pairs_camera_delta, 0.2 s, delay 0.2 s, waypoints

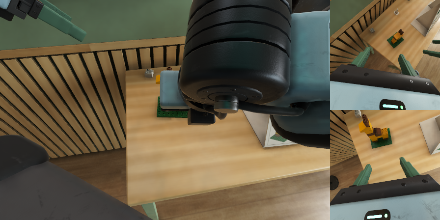R 50 -8 322, 1 17 98, 100 1 -1, 80. L -190 -170 321, 51 19 84, 61 61 -51, 80. Base. Camera 436, 0 -65 -76

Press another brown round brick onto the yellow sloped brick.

done
